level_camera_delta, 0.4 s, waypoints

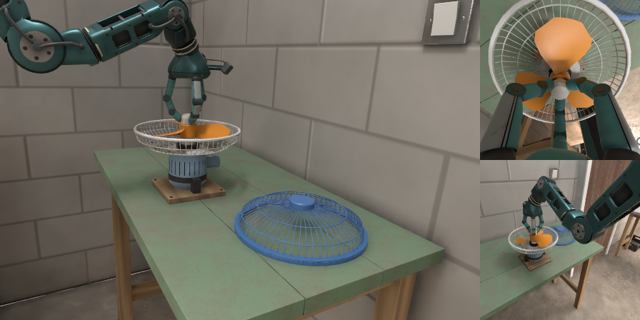R -120 142 862, 0 100 0, -49 0 -87, 24, tips 0 -20 151, 17 10 151, -19 11 151. Base. Camera 336, 1 28 96, 100 -5 0

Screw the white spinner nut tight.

R500498501500526500502t500534478i462478466m540477465 B500500500
